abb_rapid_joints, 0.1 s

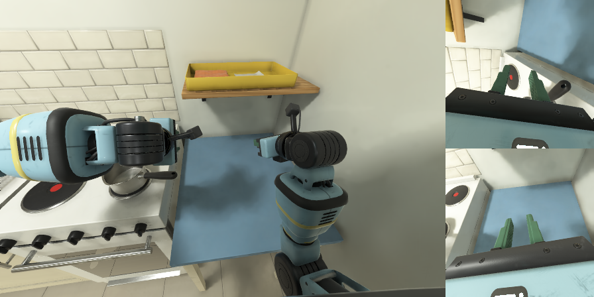R joints 47 -9 -7 130 0 -102 -6, 531 -150 1107, 82 20 -54, 24 -97 1, 27. L joints 115 38 -92 125 42 -87 -1, 531 126 1121, 81 0 -59, -59 0 -81, 38. Torso joints 472. Base. Head -3 40. Camera 154 -4 1402, 76 -4 -64, -5 -100 0
T_ROB_R: MoveAbsJ [47.0,-9.0,-7.1,129.5,0.3,-102.4,-6.0], vmax, fine, tool0;
T_ROB_R: g_MoveTo 27.0;
T_ROB_L: MoveAbsJ [115.0,37.8,-92.2,125.2,42.0,-86.7,-0.6], vmax, fine, tool0;
T_ROB_L: g_MoveTo 38.1;
Set_torso [472.5];
Set_base [0.0,0.0,0.0];
Set_head [-2.8,40.1];

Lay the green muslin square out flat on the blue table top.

T_ROB_R: MoveAbsJ [47.1,-9.0,-7.2,129.5,0.3,-102.4,-6.0], vmax, fine, tool0;
T_ROB_L: MoveAbsJ [115.0,37.9,-92.2,125.2,42.0,-86.7,-0.6], vmax, fine, tool0;
T_ROB_L: g_MoveTo 38.6;
Set_base [0.0,4.8,0.0];
